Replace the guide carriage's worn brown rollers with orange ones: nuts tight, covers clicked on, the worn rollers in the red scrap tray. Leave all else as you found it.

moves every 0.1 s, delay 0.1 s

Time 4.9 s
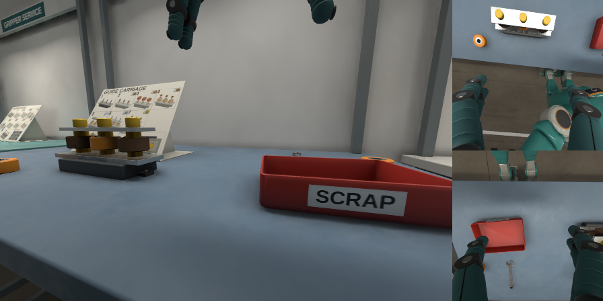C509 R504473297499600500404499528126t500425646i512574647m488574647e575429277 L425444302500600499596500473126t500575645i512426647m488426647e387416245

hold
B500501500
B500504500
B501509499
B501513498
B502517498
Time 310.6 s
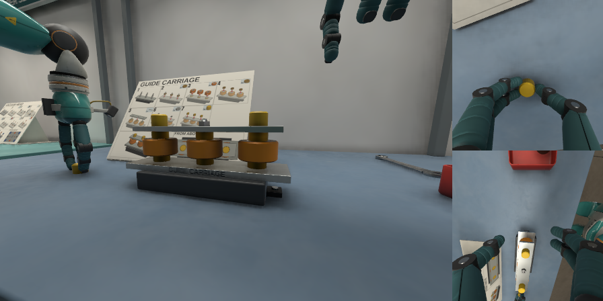C509 R537473303500600500485500401075t500453646i512545647m488546647e599429265 L420522337497600502581504442021t500521646i512484647m488481647e374452279

Lt500488496
L500499500t500490497
L500496500i500507498
L501491500
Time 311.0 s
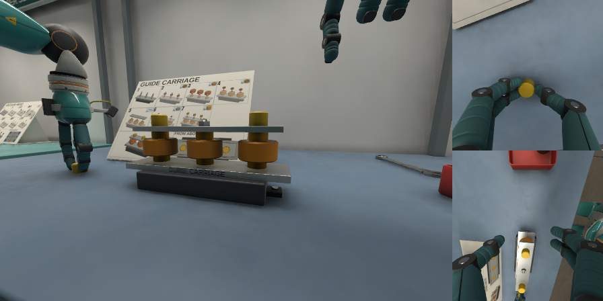C509 R537473303500600500485500401075t500453646i512545647m488546647e599430265 L420522337497600502581503442018t500518645i512484646m488482646e374452279

L503479499
L508467497
L518462494t500490496m500509497
L529463491t500489496i500508497
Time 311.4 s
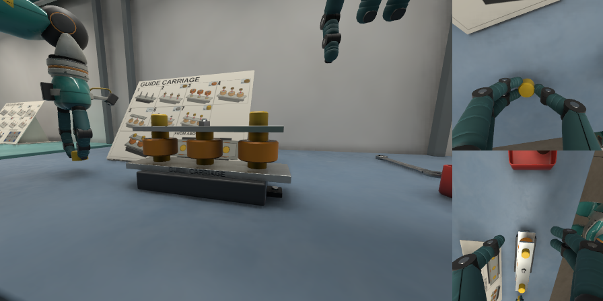C509 R537473303500600500485500401075t500453646i512545647m488546647e599429265 L421513337497600502581504442018t500518645i512484646m488482646e374451278

L538468489t500488496i500509497m500511497
L543473488t500487495i500510496m500512496e516500526
L545478486e520498528
L546481486
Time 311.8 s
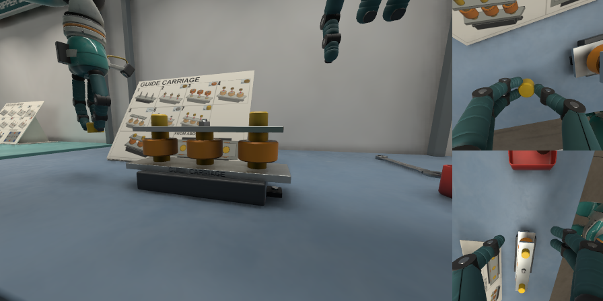C509 R537473303500600500485500401075t500453646i512545647m488546647e599430265 L437499332497600503581504442017t500518645i512484646m488482647e379451287

L547482486i500509497
L547482486
L547482486
L547482486e537492527
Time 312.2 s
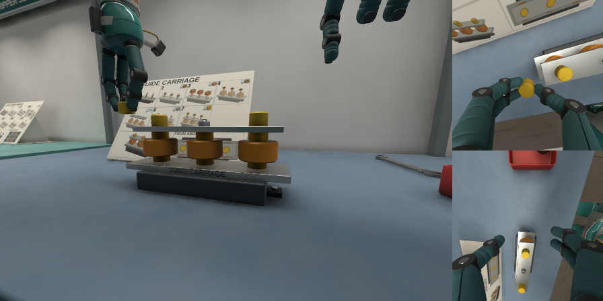C509 R537473303500600499485500401075t500453646i512545647m488546647e599430265 L455491327497600503581504442017t500518645i512484646m488482647e391450300

L548483486499500499500e542488524
L548485486e541482518
L546492486e540485515
L542500487e537491513
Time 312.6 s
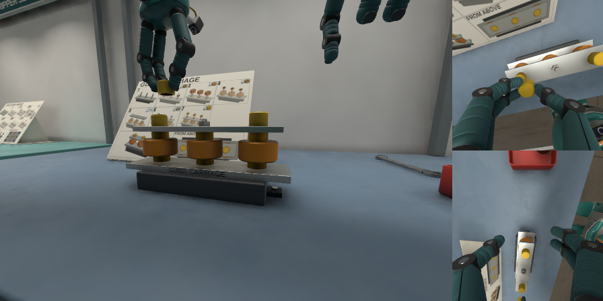C509 R537473303500600499485499401075t500453646i512545647m488546647e599430265 L478483320497600502581503442017t500518645i512484646m488482647e408445311

L528511492
R500500500 L513515497
L504511499
hold
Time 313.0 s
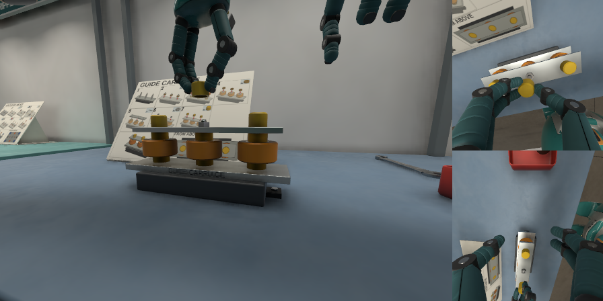C509 R537473303500600500485500401075t500453646i512545647m488546647e599430265 L491486316497600502581504442017t500518645i512484646m488482647e419444315

hold
L500500500
L500501500
L501506500501500501500
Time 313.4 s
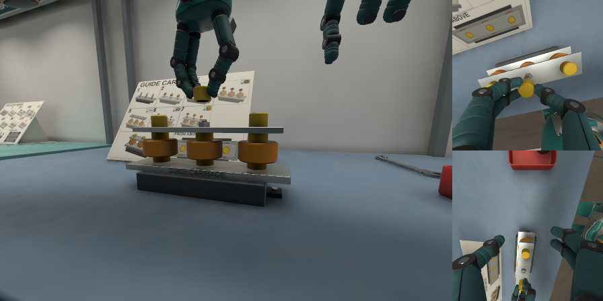C509 R537473303500600500485500401075t500453646i512545647m488546647e599430265 L491487316497600502581503442017t500518645i512484646m488482647e419445315

L502511500501500502500
L502514500501500503500
L502514499501500503500
L501511499
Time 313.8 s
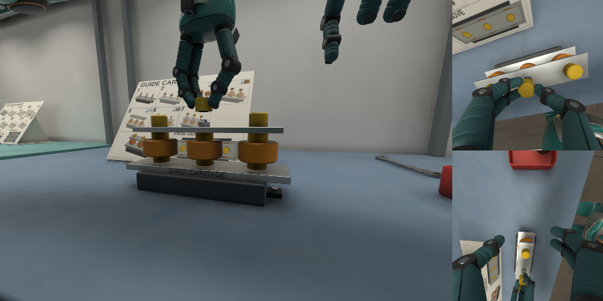C509 R537473303500600500485500401075t500453646i512545647m488546647e599430265 L492492316494600503581507442017t500518645i512484646m488482647e421446316

L500508500
L500507501
L500506500
L500504500
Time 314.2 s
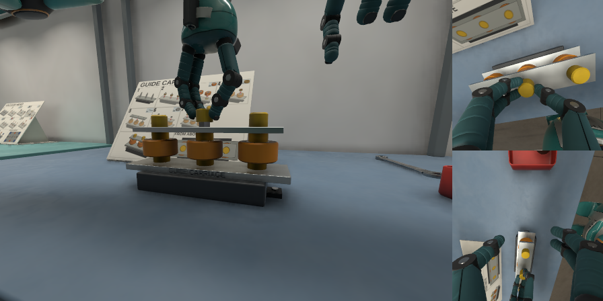C509 R537473303500600500485500401075t500453646i512545647m488546647e599430265 L492496316493600504581508442017t500518645i512484646m488482647e422448317

hold
hold
hold
L500503500t500480491i500514494m500517493
L500506500t500477489i500517493m500520492
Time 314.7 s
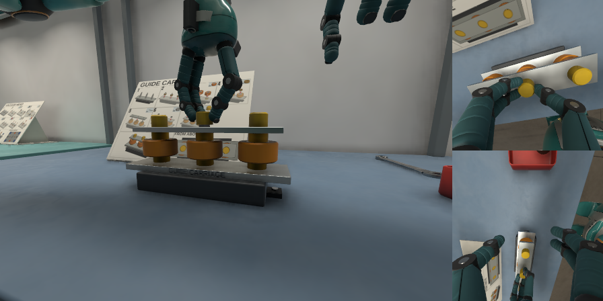C509 R537473303500600500485500401075t500453646i512545647m488546647e599430265 L492496316493600504581508442017t500518645i512484646m488482647e422448317

L500507500t500476489i500518493
L500508500t500477489m500520492
L500510500
L500512500
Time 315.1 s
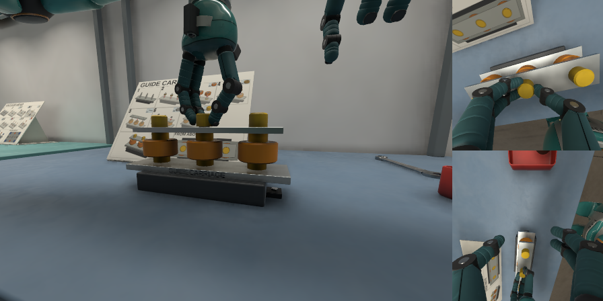C509 R537473303500600500485500401075t500453646i512545647m488546647e599430265 L492498316494600504581508442015t500516644i512485646m488483646e422449318

L500511501
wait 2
L499511501t500489496i500509497m500510497
L499512501t500501500i500501500m500501500
Lt500502500i500499500m500499500
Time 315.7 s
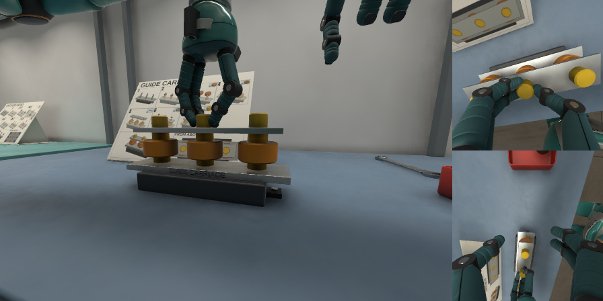C509 R537473303500600500485500401075t500453646i512545647m488546647e599430265 L492498316494600504581508442015t500515643i512484646m488482646e422450318

L499510501t500503500i500498500m500498500
L499505501t500505501i500497500m500497500
L499498501t500511503i500490501m500492501
L499487501t500523503i500479500m500482500e501490497
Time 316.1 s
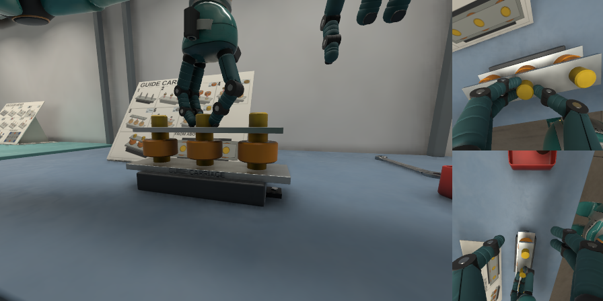C509 R537473303500600500485500401075t500453646i512545647m488546647e599430265 L492498316494600504581507442019t500517642i512482646m488479646e422450318

L497477501t500533502i500473500m500476500
L484473504500500499500t500523501i500479500m500480500
L469474508499500498500t500511500i500488500m500488500
L460477511499500497500
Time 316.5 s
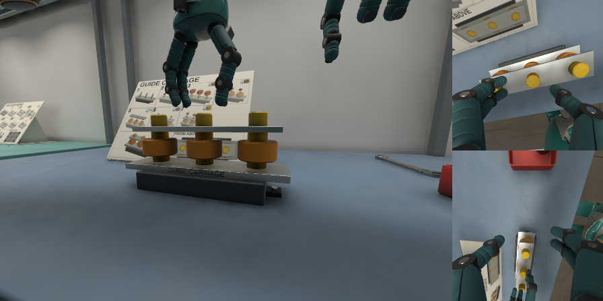C509 R537473303500600500485500401075t500453646i512545647m488546647e599430265 L487489317495600504581507442073t500547645i512457646m488457646e419445315

L458481512499500498500i500499500m500499500
L457483512499500499500
L457483513499500499500
L459484512499500499500e471498478
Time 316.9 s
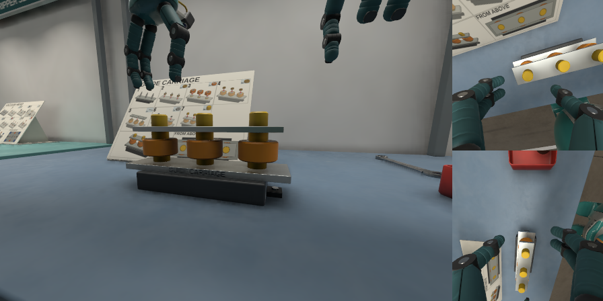C509 R537473303500600500485500401075t500453646i512545647m488546647e599430265 L469480322498600502581503442075t500547645i512455646m488455646e402445307

L463486511499500499500e476498480
L471489508499500499500e484500486
L481493505e490500491
L491496503
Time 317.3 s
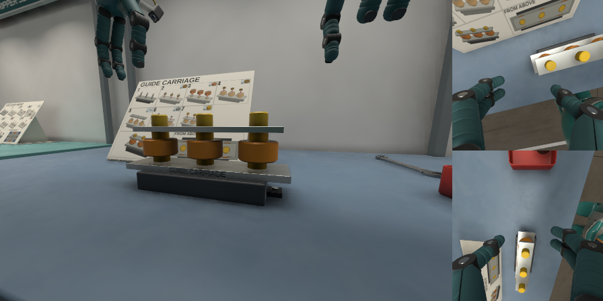C509 R537473303500600500485500401075t500453646i512545647m488546647e599430265 L454475326500600500581500442075t500547645i512455646m488455646e392445299

hold
L500500500
hold
hold
